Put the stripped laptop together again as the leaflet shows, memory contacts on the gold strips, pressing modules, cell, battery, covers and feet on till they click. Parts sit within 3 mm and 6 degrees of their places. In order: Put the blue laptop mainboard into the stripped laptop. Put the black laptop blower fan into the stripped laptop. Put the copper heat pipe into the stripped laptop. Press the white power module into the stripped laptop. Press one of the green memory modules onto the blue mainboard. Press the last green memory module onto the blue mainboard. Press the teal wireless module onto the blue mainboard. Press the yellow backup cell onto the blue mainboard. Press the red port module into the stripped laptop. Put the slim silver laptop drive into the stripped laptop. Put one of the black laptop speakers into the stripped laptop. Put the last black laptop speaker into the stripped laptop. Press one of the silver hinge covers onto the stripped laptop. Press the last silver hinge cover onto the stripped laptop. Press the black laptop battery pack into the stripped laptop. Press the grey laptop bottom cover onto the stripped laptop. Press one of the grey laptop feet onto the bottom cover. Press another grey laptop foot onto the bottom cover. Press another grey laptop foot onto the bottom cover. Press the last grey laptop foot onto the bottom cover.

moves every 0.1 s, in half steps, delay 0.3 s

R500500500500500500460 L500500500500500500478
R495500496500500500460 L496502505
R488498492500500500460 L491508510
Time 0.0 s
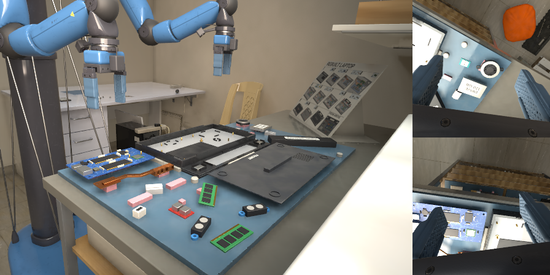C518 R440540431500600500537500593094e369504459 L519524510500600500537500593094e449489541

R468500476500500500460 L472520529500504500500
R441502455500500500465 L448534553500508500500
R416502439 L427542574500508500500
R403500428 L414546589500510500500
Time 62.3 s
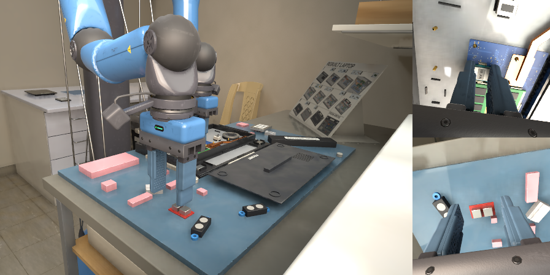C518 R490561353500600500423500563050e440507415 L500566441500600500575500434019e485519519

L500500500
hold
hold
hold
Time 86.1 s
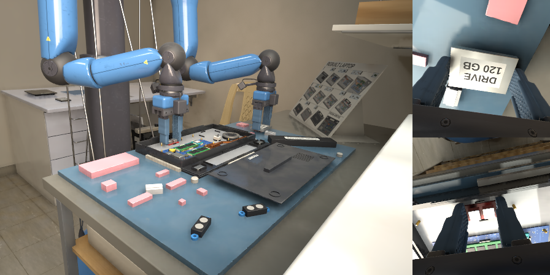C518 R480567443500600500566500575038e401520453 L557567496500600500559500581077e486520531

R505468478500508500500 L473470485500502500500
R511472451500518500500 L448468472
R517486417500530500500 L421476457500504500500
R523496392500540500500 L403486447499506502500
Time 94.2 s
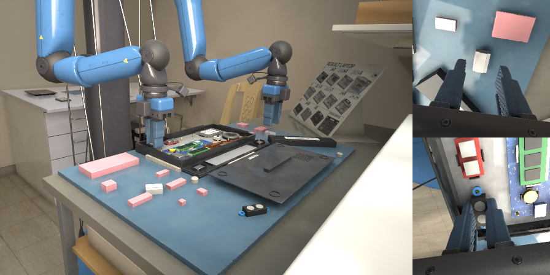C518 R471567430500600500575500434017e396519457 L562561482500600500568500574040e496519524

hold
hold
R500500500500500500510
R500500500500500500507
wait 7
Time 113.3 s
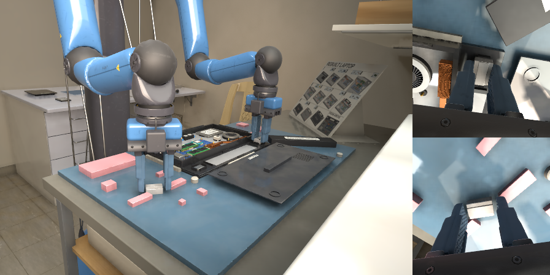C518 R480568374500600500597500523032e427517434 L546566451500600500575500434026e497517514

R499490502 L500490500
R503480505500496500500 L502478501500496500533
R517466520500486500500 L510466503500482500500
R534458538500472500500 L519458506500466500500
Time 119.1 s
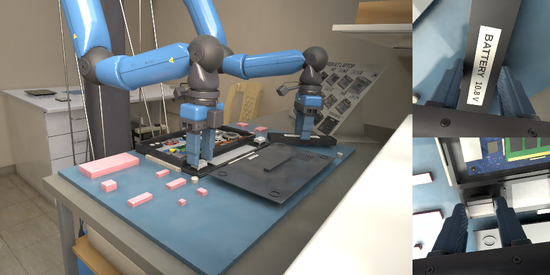C518 R502563399500600500564500577038e433517439 L581563460500600500505500600045e517510507

R503498484502422501500 L415490451499594502500
R503496482502414501500 L413496448499596502500
R503494482500410500500 L413498448500596500500
R503490482501410498500 L413500450500596500500
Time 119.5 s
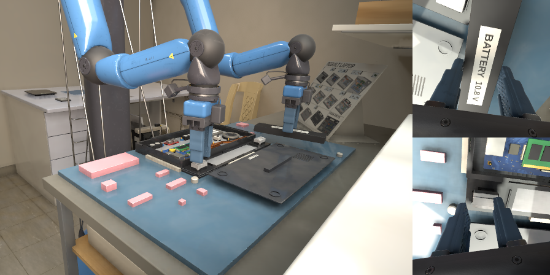C518 R502561397500600500533500595032e434516438 L566557451500600500557500582045e511512506

R503486482501410498500 L413498450500596500500
R503486484498416499500 L413498450500596500500
R502488488498430499500 L413498450500596500500
R500490492500450500500 L420498455499590502500
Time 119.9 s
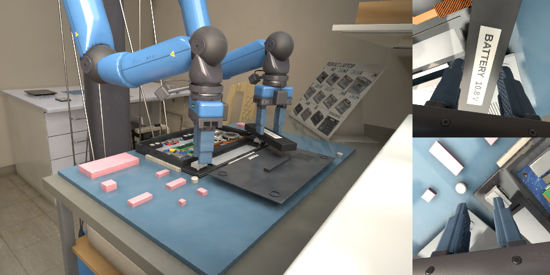C518 R503560393500600501466499594032e436515436 L547557439500600500598500522045e503514504

R502494494500472500500 L431496460499580502500
R501498498500486500500 L449496470500558500500
L470498482500532500500
L487498494499514502500
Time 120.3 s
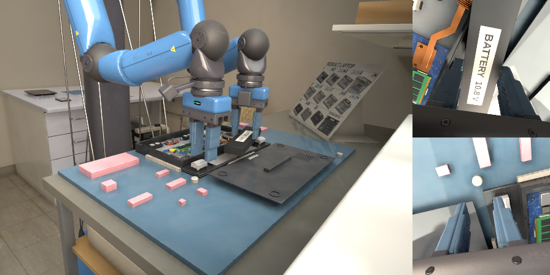C518 R503557390500600500427500569032e438514434 L529557429500600500589500453045e497514501

L496498499
hold
R500498500 L500496500
hold
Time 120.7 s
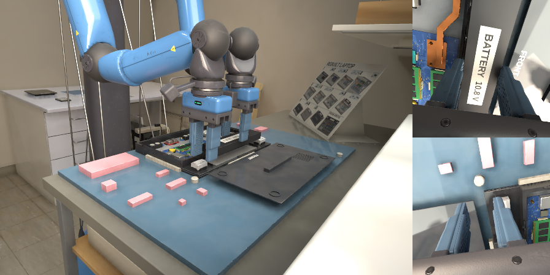C518 R503557390500600500425500566032e438514434 L523557425500600500576500434045e495513499

hold
hold
L500500500
L500504500
L498510499
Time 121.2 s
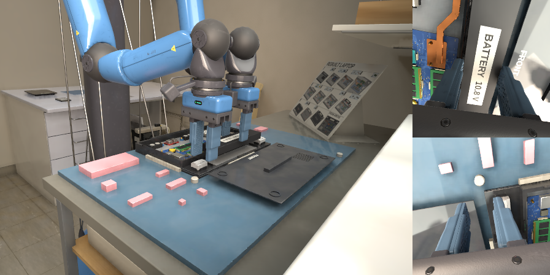C518 R503557390500600500425500566032e438514434 L523557425499600500576501435045e496513499

L498516501
L499516502
L500514500
L500512500
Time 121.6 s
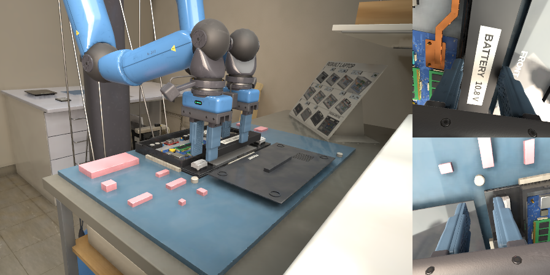C518 R503557390500600500425500566032e438514434 L523558425499600500576501435045e495513499

L500508500499502498500
L500504500
L498500501500500500500
L498500501
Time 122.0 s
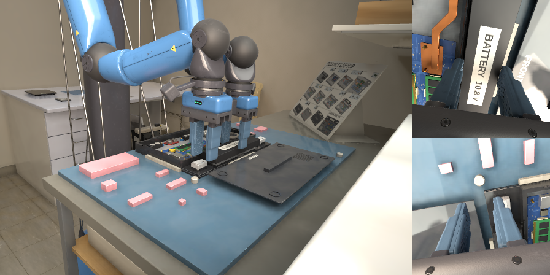C518 R503557390500600500425500566032e438514434 L523562425499600500576501435045e495513499

hold
hold
L500498500
hold
hold
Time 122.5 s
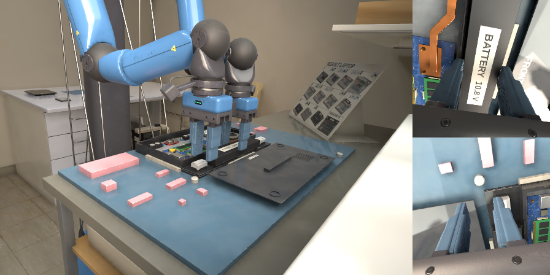C518 R503557390500600500425500566032e438514434 L523563425500600500575500434045e495513500

hold
L498500499500500500510
L498500499500500500506
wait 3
L500498500
hold
hold
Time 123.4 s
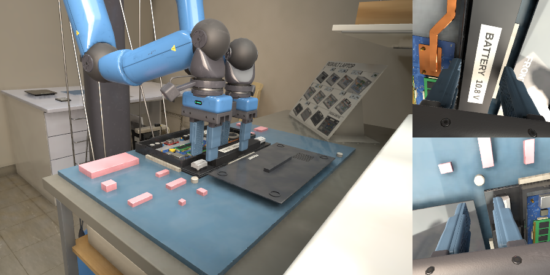C518 R503557390500600500425500566032e438514434 L523563425500600500575500434051e495513500

L499496502
hold
L500496500
L500498500500500500470
hold
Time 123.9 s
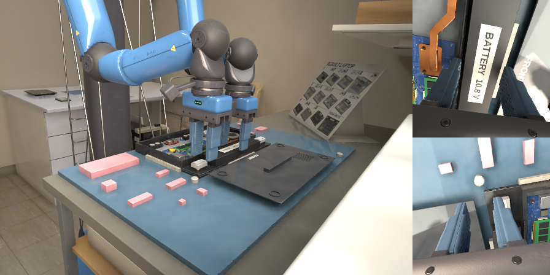C518 R503557390500600500425500566032e438514434 L523563425500600500575500434051e495513499

hold
hold
hold
hold
